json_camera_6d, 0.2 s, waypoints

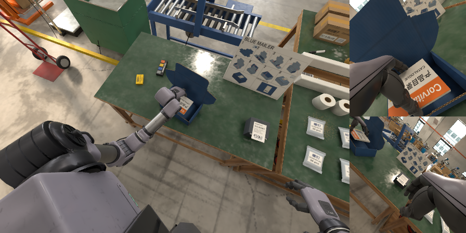R 452 301 530, 2 28 96, 21 -94 27, 28, tips 15 25 125, 22 69 125, 5 68 125, -13 69 121, -33 69 109. L 28 -95 840, 1 35 94, -60 75 -27, 96, tips 15 12 123, 26 -104 125, 5 -103 125, -16 -103 122, -38 -94 107. Base. Camera 1696, 0 -36 -93
{"right": {"position": [0.452, 0.301, 0.530], "rotation": [-0.977, -0.198, 0.076, 0.211, -0.938, 0.274], "gripper": 0.028, "thumb": [0.015, 0.025, 0.125], "index": [0.022, 0.069, 0.125], "middle": [0.005, 0.068, 0.125], "ring": [-0.013, 0.069, 0.121], "little": [-0.033, 0.069, 0.109]}, "left": {"position": [0.028, -0.095, 0.840], "rotation": [0.803, 0.557, -0.213, -0.596, 0.755, -0.273], "gripper": 0.096, "thumb": [0.015, 0.012, 0.123], "index": [0.026, -0.104, 0.125], "middle": [0.005, -0.103, 0.125], "ring": [-0.016, -0.103, 0.122], "little": [-0.038, -0.094, 0.107]}, "base": [0.000, 0.000, 0.000]}

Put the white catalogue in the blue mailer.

{"right": {"position": [0.452, 0.300, 0.530], "rotation": [-0.977, -0.198, 0.076, 0.211, -0.938, 0.274], "gripper": 0.028, "thumb": [0.015, 0.025, 0.125], "index": [0.022, 0.069, 0.125], "middle": [0.005, 0.068, 0.125], "ring": [-0.013, 0.068, 0.121], "little": [-0.033, 0.070, 0.109]}, "left": {"position": [0.029, -0.096, 0.843], "rotation": [0.803, 0.557, -0.213, -0.596, 0.755, -0.273], "gripper": 0.085, "thumb": [0.016, -0.033, 0.126], "index": [0.025, -0.084, 0.129], "middle": [0.005, -0.086, 0.125], "ring": [-0.016, -0.095, 0.123], "little": [-0.038, -0.095, 0.107]}, "base": [0.000, 0.000, 0.000]}
